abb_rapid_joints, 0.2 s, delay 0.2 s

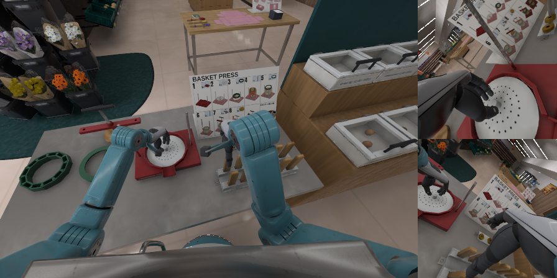R joints 20 -8 -31 132 -20 -114 19, 403 -75 222, 0 0 -100, 100 0 0, 96, tips 15 -12 123, 24 105 124, 6 106 125. L joints 21 13 -16 99 16 -69 2, 524 174 72, 4 -2 -100, -96 29 -5, 25, tips 15 -27 124, 24 -66 126, 6 -66 125. Torso joints 337. Base. Head -3 53. Camera 132 -4 625, 60 -3 -80, -5 -100 0
T_ROB_R: MoveAbsJ [20.5,-7.9,-31.3,131.7,-19.7,-114.5,18.8], vmax, fine, tool0;
T_ROB_R: g_MoveTo 96.0;
T_ROB_R: Set_thumb [15.1,-12.0,123.1];
T_ROB_R: Set_index [24.0,105.4,124.3];
T_ROB_R: Set_middle [6.1,106.3,125.3];
T_ROB_L: MoveAbsJ [20.7,13.3,-16.3,98.6,16.4,-69.1,2.2], vmax, fine, tool0;
T_ROB_L: g_MoveTo 24.7;
T_ROB_L: Set_thumb [15.3,-26.5,124.3];
T_ROB_L: Set_index [23.9,-66.0,125.5];
T_ROB_L: Set_middle [5.9,-66.3,125.5];
Set_torso [337.2];
Set_base [0.0,0.0,0.0];
Set_head [-2.9,52.9];

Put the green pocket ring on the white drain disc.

T_ROB_R: Set_thumb [15.0,-12.0,123.1];
T_ROB_R: Set_index [23.2,105.6,124.3];
T_ROB_R: Set_middle [5.5,106.3,125.3];
T_ROB_L: MoveAbsJ [7.1,14.3,-10.4,117.6,6.3,-74.8,13.4], vmax, fine, tool0;
T_ROB_L: g_MoveTo 36.0;
T_ROB_L: Set_thumb [15.3,-21.1,124.3];
T_ROB_L: Set_index [23.9,-72.4,125.6];
T_ROB_L: Set_middle [5.9,-72.1,125.5];
